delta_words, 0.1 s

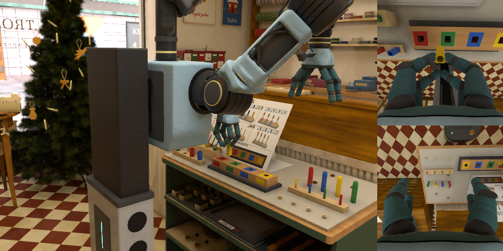R 368 125 953, 0 100 0, -61 0 79, 112, tips 19 -66 131, 19 66 131, -19 66 131, -19 -66 131. L 148 346 1199, -1 100 1, 62 1 -79, 11, tips 19 14 130, 19 -14 130, -19 -6 128, -19 7 128. Base. Camera 481, 0 23 97, 100 -1 0

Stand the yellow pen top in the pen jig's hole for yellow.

R right 0 tipaway 0 L right 55 down 1 near 61 tipnear 1 tipright 1 close 11t500493497i500513495m500504498r500496498 B500500500
